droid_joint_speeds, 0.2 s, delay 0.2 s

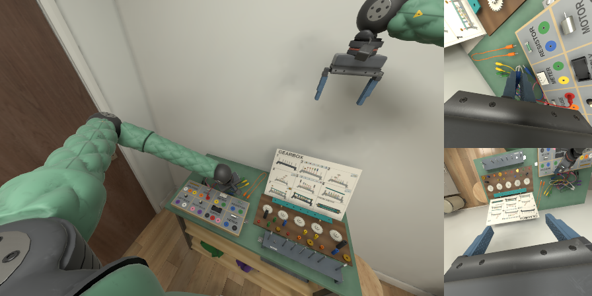R joints 114 42 -93 105 -70 98 -116, 724 -150 648, 0 0 -100, 0 100 0, 110. L joints 81 50 -115 124 40 -54 136, 635 149 136, 38 -20 -90, -60 69 -41, 11. Torso joints 897. Camera 146 32 827, 72 28 -63, 36 -93 0

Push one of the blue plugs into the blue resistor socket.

[-0.01, 0.00, 0.00, 0.01, -0.01, -0.01, 0.00, 0.00, 0.00, -0.24, -0.39, 0.21, -0.82, -0.53, -0.38, 1.00, 0.006]
